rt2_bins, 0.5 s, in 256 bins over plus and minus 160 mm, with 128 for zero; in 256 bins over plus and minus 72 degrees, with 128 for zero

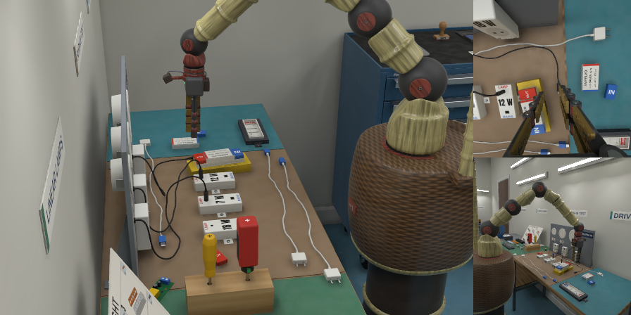R 621 -324 118, 4 3 -100, -5 -100 -4, 33. Base. Camera 815 1536 982, -16 -87 -46, -98 18 0

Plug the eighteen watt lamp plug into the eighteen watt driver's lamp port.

0 130 116 76 126 137 126 190 128 128 128
